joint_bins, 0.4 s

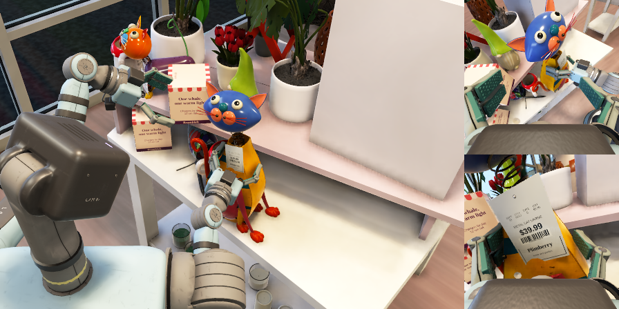R joints 11 -4 99 -54 -30 61, 568 -282 233, 92 -39 0, -37 -89 -27, 104. L joints 76 -17 54 41 -94 -55, 563 -103 423, 22 -79 -57, -97 -14 -19, 120. Torso joints 387. Camera -345 -208 1101, 73 -4 -68, -3 -100 3

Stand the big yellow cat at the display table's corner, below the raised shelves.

127 137 131 220 149 25 200 129 127 124 127 130 127 255 128
